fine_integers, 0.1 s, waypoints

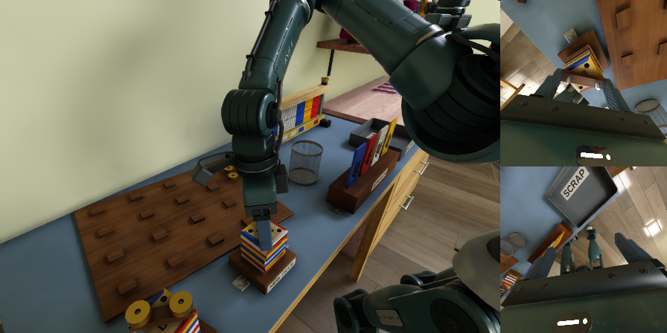R 400 -116 302, 0 0 -100, 0 -100 0, 110. L 113 481 107, -4 -13 -99, 96 -27 0, 76. Base. Camera -196 607 439, 81 -25 -53, -29 -96 2
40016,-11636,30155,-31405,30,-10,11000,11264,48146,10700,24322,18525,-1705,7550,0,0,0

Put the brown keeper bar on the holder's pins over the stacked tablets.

40020,-11628,30150,-31407,28,-8,11000,11272,48137,10706,24246,18629,-1698,8550,13,-33,-3
